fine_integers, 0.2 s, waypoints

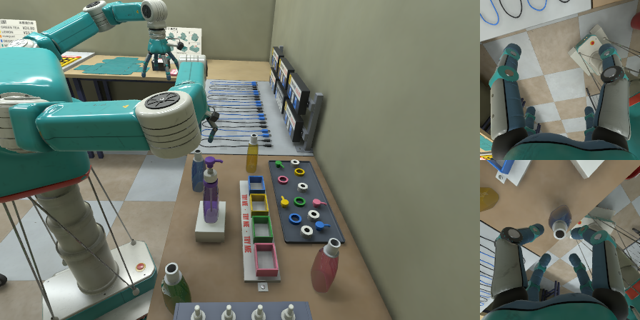R 424 -254 199, 0 0 -100, -83 56 0, 55, tips 0 -39 123, 30 0 124, 0 30 124, -30 0 124. L 463 139 293, 0 0 -100, 0 -100 0, 126, tips 0 73 123, 73 0 123, 0 -73 123, -73 0 123. Base. Camera 142 -890 602, 47 67 -57, 83 -55 5
42364,-25419,19861,-14717,27752,18,5542,0,-3876,12343,3007,0,12355,0,3006,12355,-3006,0,12355,46312,13935,29304,-31411,-10,33,12610,0,7273,12312,7279,0,12308,0,-7277,12310,-7280,0,12308,0,0,0

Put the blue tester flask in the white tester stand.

42311,-25252,18220,-14702,27760,18,4436,0,-2991,12337,2742,0,12355,0,2742,12355,-2741,0,12355,46329,13936,29302,-31412,-9,17,12610,0,7273,12312,7279,0,12308,0,-7277,12310,-7280,0,12308,-5,0,0
